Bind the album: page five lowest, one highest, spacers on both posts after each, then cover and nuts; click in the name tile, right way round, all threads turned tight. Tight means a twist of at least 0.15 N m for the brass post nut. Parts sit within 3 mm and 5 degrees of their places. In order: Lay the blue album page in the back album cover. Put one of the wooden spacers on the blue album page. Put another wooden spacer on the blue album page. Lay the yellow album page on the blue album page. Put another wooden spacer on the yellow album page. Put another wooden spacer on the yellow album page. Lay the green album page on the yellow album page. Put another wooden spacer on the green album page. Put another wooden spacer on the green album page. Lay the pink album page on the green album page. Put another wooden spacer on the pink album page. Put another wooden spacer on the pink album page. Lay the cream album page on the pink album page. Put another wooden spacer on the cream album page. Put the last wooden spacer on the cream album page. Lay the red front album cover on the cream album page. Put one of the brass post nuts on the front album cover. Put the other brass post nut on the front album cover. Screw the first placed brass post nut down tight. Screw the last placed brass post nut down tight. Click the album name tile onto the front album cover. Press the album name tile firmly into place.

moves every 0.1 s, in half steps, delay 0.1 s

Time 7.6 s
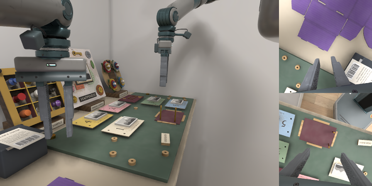C513 R529533435500600500486500401086e584423481 L459549342500600500402500478032e453485256

R560564616500418500500e604560539 L608564574500568500500
R560562616502418501500e608568535 L606560573500566500500
R559562618502418501500e603566528 L600556567500562500500
R559562615502418501500e595560521 L580544554500550500500
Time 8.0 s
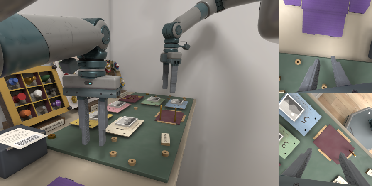C513 R538543454500600499530499405078e600431488 L476560353500600500401500515032e455499270

R559562615502418501500e589560516 L557532537500536500500
R559562615502420501500e581552509 L534518521500522500500
R559562615502420501500
R558558613502422501500
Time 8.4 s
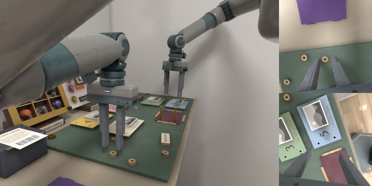C513 R547553472500600499568499427078e615440491 L485565360500600499406500535032e457506280

R554554603502426501500e547538500
R544542583502440501500e541536499
R531528560502456501500e530534498
R520514535
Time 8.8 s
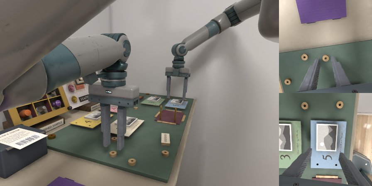C513 R554561486500600499589500454078e625446491 L485565360500600499407500536032e458507280

hold
hold
hold
hold
hold
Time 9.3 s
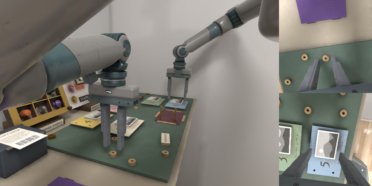C513 R556563491500600499593500464078e628449491 L485565360500600499407500536032e458506280

hold
hold
R502496496 L502498496
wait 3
R502506496
R500514496
R500524496
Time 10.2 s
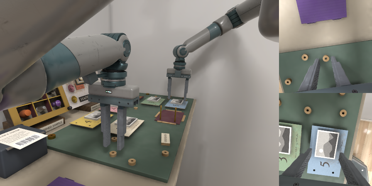C513 R556564491500600500593500464078e628449491 L485565360500600499407500535032e458506280

R500526496 L501498498
R501522498
R501514498
hold
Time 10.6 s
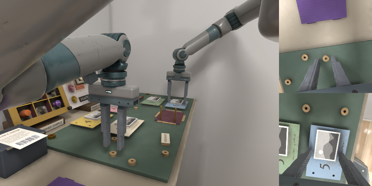C513 R556568491500600500593500464078e627451491 L485565360500600499407500535032e458506280

hold
hold
R501498498500498500481
hold
hold
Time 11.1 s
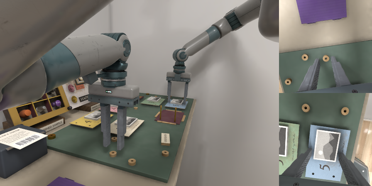C513 R556568490500600500593500464078e626452491 L485565360500600499407500535032e458506280

hold
hold
R501498498500500500495
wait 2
R501486498
R499472493
R493448476
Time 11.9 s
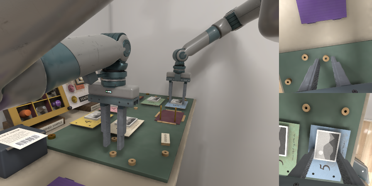C513 R556568490500600499594500465063e626451491 L485565360500600499407500535032e458506280

R486432454e494460503
R473426427e480460503
R466434402
R459448385
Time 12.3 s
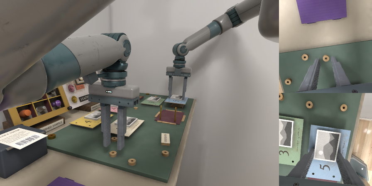C513 R554559485499600500594501465063e627446491 L485565360500600499407500535032e458507280

R457460377
R457470373
R456478370e412498491
R459486374e406502489
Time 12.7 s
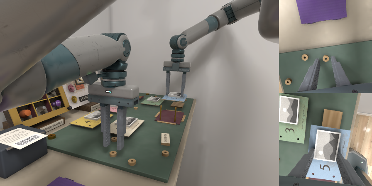C513 R548553469500600500594500465063e618444491 L485565360500600499407500535032e458507280

R460492384e410510486 Le500498500
R470498407
R479500434
R489504460
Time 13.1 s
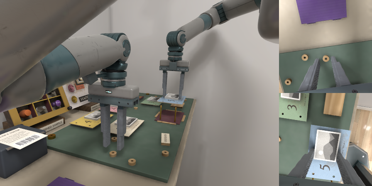C513 R541550448500600500594500465063e605445489 L485565360500600500407500535032e458507280

hold
hold
hold
hold
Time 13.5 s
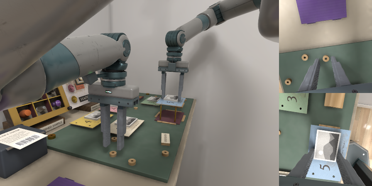C513 R539551444500600500594500465063e601446488 L485565360500600499407500536032e458506280

R500500496
R499500493
R499502493
hold
R502506496
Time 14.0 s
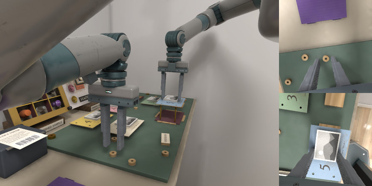C513 R539551443500600499594500465063e601447488 L485565360500600499407500535032e458506280

R501510498
R501524498
R501538498 L503500499
R503558499 L501508498
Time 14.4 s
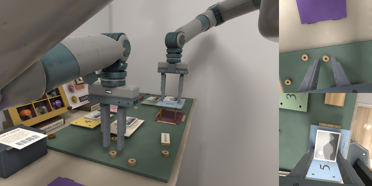C513 R539553443500600499594500465063e600448488 L485565360500600500407500535032e458506280

R503572499 L499518497
R503574499 L497526496
R501564498e481538490 L499530497
R501542498e486524492 L501524498
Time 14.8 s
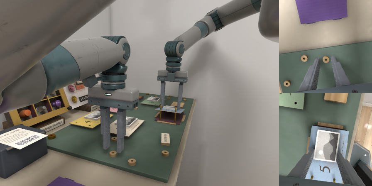C513 R539563443500600499594500465063e599455487 L485567359500600499406500535032e458507279

Re491512495 L503516499
R503512499
hold
hold
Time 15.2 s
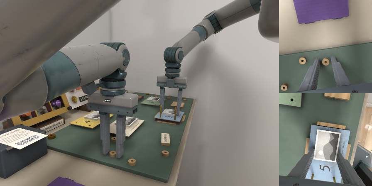C513 R539568443500600500594500465064e597458486 L485571359500600499407500536032e459508279

R503500499500500500512 L500500500502500501482
hold
L501498498
L503498499500500500500
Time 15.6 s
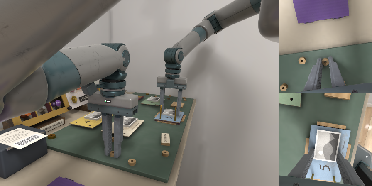C513 R539569443500600500594500465063e597458486 L484571359500600500407500536019e459508279

hold
L503498499500500500494
hold
hold
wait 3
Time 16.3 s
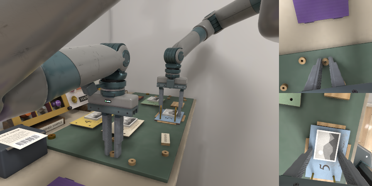C513 R539569443500600500594500465075e597458486 L485571359500600500407500536019e459508278

hold
R503488506 L502484501
R506476519500504500500 L503468506
R510470549500530500500 L510444532
R516472581500560500460 L519430562e478494588
R522478607499588502460 L531430596e465478629
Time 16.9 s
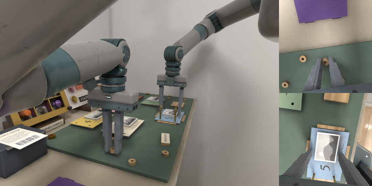C513 R539566445500600500592500461075e599456487 L485567361500600500406500535019e458507280

R523484623499604502462 L539438618e457458656
R524488629500610500500 L548450630e463448671
R524492629500612500500 L555460634e475444675
R524492629500614500500 L564468631e494454669
